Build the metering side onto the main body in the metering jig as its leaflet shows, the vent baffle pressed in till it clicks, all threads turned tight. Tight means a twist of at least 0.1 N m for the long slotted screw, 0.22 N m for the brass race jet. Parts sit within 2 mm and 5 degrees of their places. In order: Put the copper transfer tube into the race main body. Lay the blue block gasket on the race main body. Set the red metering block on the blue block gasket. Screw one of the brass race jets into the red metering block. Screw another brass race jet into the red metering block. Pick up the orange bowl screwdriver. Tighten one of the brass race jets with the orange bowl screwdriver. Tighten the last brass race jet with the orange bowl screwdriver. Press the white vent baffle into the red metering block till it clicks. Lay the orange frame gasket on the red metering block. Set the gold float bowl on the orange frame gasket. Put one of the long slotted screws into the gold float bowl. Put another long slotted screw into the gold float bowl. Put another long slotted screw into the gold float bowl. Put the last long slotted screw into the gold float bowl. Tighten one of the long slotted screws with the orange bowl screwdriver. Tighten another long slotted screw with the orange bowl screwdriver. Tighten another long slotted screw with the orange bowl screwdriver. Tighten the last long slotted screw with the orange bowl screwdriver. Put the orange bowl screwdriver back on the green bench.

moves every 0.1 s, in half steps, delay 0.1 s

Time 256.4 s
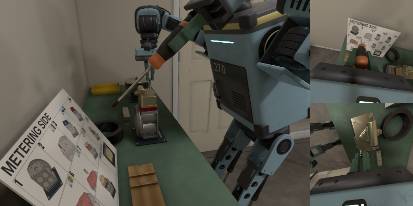C520 R494550454499600500402499481010e500484530 L505509346429569485480500598029e599504311

R500512500e500500502
R502510500e500500500
R502510500
R500512500
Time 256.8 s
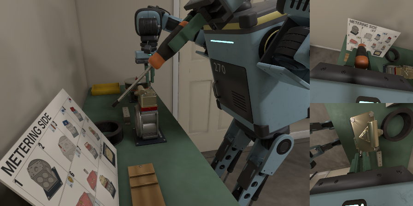C520 R494553454499600500402499481010e500485530 L505509346429569485480500598029e599504311

R500512500
R500510500
R500510502
R500512502
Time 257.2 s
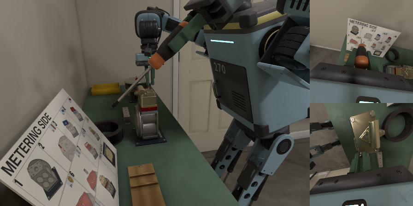C520 R494555454499600500402499480010e499486530 L505509346429569485480500598029e599504311

R500512500
R500512500
R500510500
R500510500
